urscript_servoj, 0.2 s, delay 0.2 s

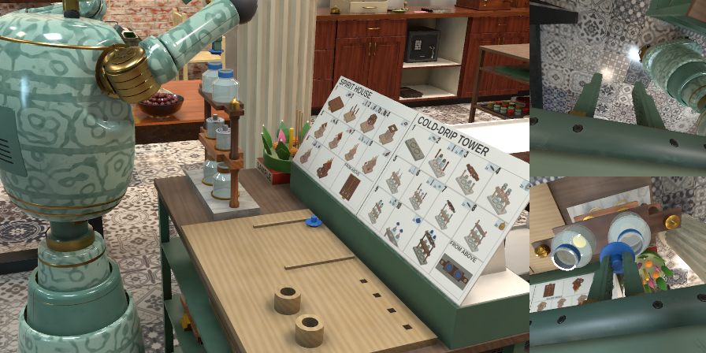R joints 124 15 -94 77 159 -124 134, 488 -57 1217, 0 0 -100, 46 89 -1, 14. L joints 92 82 -71 119 143 -129 -120, 372 398 1085, 0 0 -100, -41 -91 0, 41. Torso joints 343. Base. Camera -728 -1352 1520, 69 62 -37, 68 -74 2
servoj([2.1705, 0.2644, -1.6356, 1.3379, 2.7721, -2.1673, 2.3348]) # right
rq_move(222) # right
servoj([1.6048, 1.4314, -1.2398, 2.0818, 2.4934, -2.2507, -2.0923]) # left
rq_move(160) # left
set_torso([0.343])
set_base([0.000, 0.000, 0.0000])

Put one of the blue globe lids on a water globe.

servoj([2.1561, 0.1967, -1.6349, 1.2465, 2.7544, -2.1663, 2.3092]) # right
rq_move(240) # right
servoj([1.6046, 1.4325, -1.2394, 2.0823, 2.4938, -2.2495, -2.0933]) # left
set_base([0.000, 0.000, -0.0001])
